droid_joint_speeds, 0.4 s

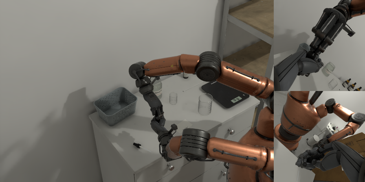R joints -14 62 -31 51 -146 -102 42, 526 -106 1062, -6 4 -100, -67 74 7, 13, tips 12 26 104, 20 51 105, 5 52 105, -8 35 47. L joints 1 69 12 99 -62 -56 86, 512 -155 1019, -17 -99 -1, -99 17 0, 0, tips 21 -54 89, 17 -34 56, 2 -30 52, -8 -29 47. Torso joints 182. Camera 318 1041 2218, 19 -73 -66, -98 -21 -5

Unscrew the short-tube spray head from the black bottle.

[0.01, 0.07, 0.01, -0.14, -0.06, -0.12, -0.12, 0.99, 0.000, 0.000, 0.000, 0.000, 0.000, 0.000, 0.000, 0.000, 0.000, 0.000, 0.000, 0.000, 0.00, 0.00, 0.00, 0.00, 0.00, 0.00, 0.00, 1.00, 0.000, 0.000, 0.000, 0.000, 0.000, 0.000, 0.000, 0.000, 0.000, 0.000, 0.000, 0.000, 0.000]
